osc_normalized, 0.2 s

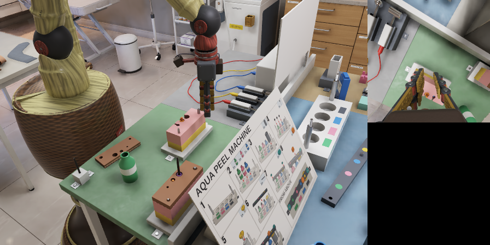R 579 -71 1018, -1 1 -100, 19 -98 -1, 25. Base. Camera 743 -865 1569, -24 77 -60, 97 24 -7

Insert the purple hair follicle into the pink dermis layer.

[0.299, 0.043, -0.008, -0.008, -0.001, 0.066, 0.62, 0.000, 0.000, 0.000]
